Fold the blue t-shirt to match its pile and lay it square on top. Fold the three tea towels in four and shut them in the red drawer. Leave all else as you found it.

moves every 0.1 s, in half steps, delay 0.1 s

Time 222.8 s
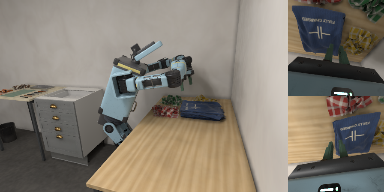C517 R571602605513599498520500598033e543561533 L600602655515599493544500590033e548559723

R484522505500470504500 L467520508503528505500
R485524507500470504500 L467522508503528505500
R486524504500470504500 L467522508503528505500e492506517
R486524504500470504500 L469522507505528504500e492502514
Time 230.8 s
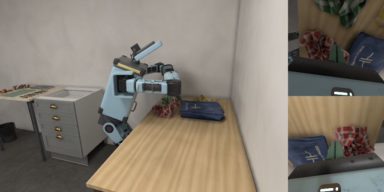C517 R548621606507600498403507523003e543571530 L557623663506600498597493476002e538568740

R496446486497492495500 L498446497499492494500
R498446485497494495500 L498446497499494494500
R500446484500494496500 L499444498500494496500
R502446480500494496500e487458480 L501444497498494497500e496466498
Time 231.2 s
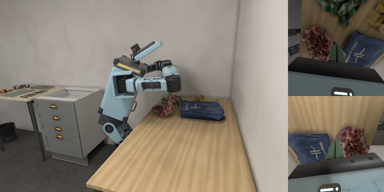C517 R547609603512599498402512518003e541564528 L556611662511599498598489481002e537563740

R504446476499494494500e481440476 L501446495499494494500
R506446475499494494500e480450475 L500446496499494494500
R509448473499494494500e482468478 L501446497499494494500
R511448472499496494500e481472476 L505444497499494494500
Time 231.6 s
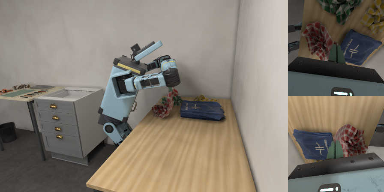C517 R548598599516599498402516513003e538555524 L557600662515599497598485486002e537557739

R512448469499496494500e474460473 L504444495500494496500
R512450467499494494500e467454469 L504446495500494493500e501482495
R514450466499494494500e470468469 L504448495500494493500e502478492
R516448465500496493500e474480473 L507444496500494493500e497466488
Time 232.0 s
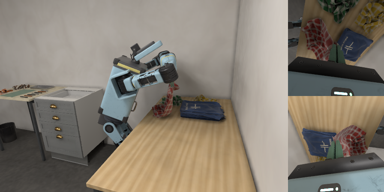C517 R551587592520598498403520509003e533547518 L558588661520598498597480490002e537551737

R515450467500496493500e477486474 L507446496500496493500
R509476480e486492485 L503472498
R503492493e495496496 L502490499499498498500
hold
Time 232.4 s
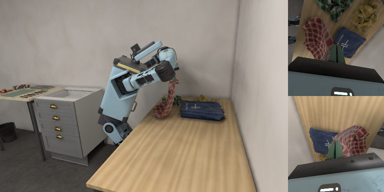C517 R553577585524597498403524507003e528544513 L559578660524597499597476493002e536545735

R501500502
hold
hold
hold
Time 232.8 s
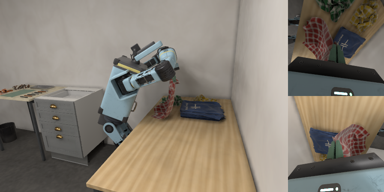C517 R553577585524597498403524507003e528544513 L559578660524597498597475494002e536545735

R500500500 L500500500
hold
hold
hold
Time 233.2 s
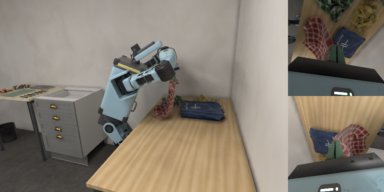C517 R553577585524597498403524507003e528544513 L559578660524597498597476494002e536545735

hold
hold
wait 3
B499499496
B498499487
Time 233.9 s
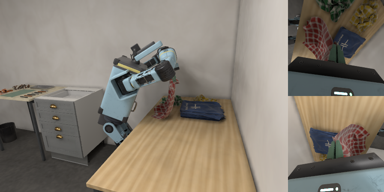C517 R553577585524597498403524507003e527544512 L559578660524597498597476494002e536545735

B497498475
B495497464
B493495453
B492494444
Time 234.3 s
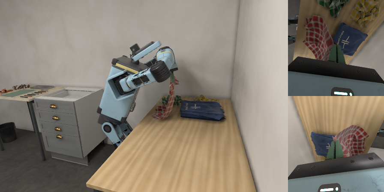C517 R548578576524597496404524515003e513544504 L560578650524597496596476485002e545545724

B491494437
B489494431
B489494427
B489494425
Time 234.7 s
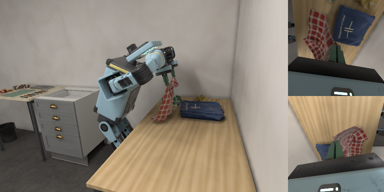C517 R532578556523597491409524534003e482544493 L558578626523597491591476466002e560545701

B489493425
B489493426
B489494430
B490494435
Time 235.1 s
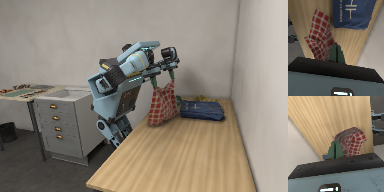C517 R509578538520597486419525554003e446544488 L551578600520597487581476446002e569545673

B492495442
B493496450
B494496460
B496497471
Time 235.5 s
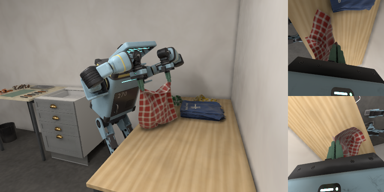C517 R489577528518597483430525567003e421544489 L541578582518597483570476433002e572545653

B498498482
hold
hold
hold
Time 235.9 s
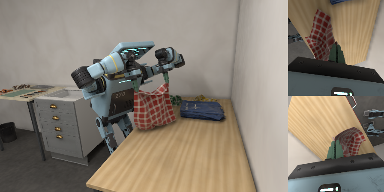C517 R484577526517597482433525570003e416544490 L538578578517597482567475430002e572545649

hold
hold
hold
hold
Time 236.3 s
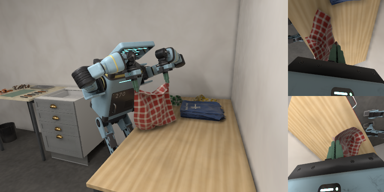C517 R484577526517597482433525570003e417544490 L539578578517597482567475430002e572545649

hold
hold
R511476484495500496500e489472509 L511476484495500496500
R522452468489500490500e487462513 L523452469489500490500
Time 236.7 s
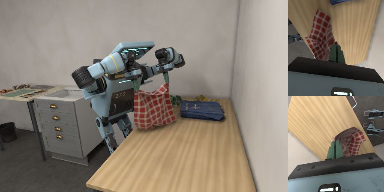C517 R485577526517597482433525570003e416544490 L539577578517597482567475430002e572545649

R526442463488500488500e490470511 L529442463488500488500
R528446462488500488500e495480508 L531446462488500488500
R531448458488500488500e500484507 L531448462488502488500
R531450458488500488500e500484507 L533448461488502488500
